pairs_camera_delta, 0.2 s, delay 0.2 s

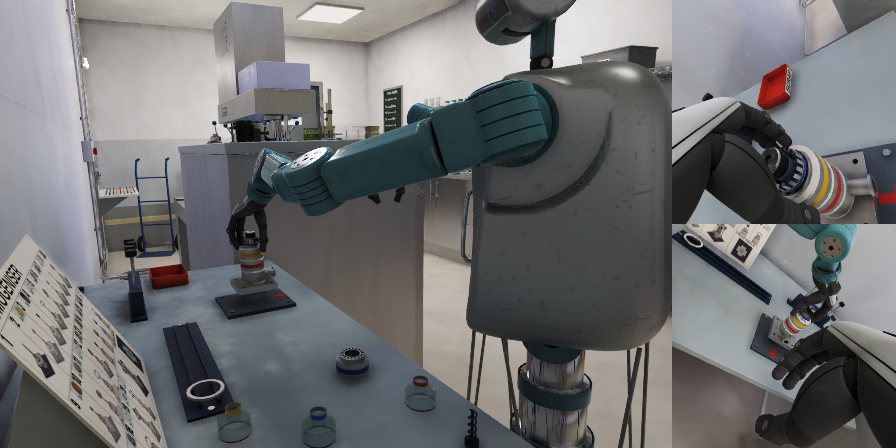R 129 -67 1125, 3 98 17, -98 6 -18, 38, tips 14 20 124, 24 73 125, 7 73 125. L -213 52 1104, 4 98 19, 83 7 -55, 65, tips 14 -6 124, 24 -87 126, 7 -86 125. Base. Camera 393, -3 -98 -18

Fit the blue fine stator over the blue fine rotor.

R: position x=+0 y=+0 z=+0 thumb thumb_x=+0 thumb_y=+0 thumb_z=+0 middle middle_x=+0 middle_y=+0 middle_z=+0 | L: position x=+0 y=-4 z=-1 grip=+7 thumb thumb_x=+1 thumb_y=+3 thumb_z=+0 index index_x=+0 index_y=-3 index_z=+0 middle middle_x=+0 middle_y=-3 middle_z=+0 | base forward=+0 left=+0 turn_left=+0.0
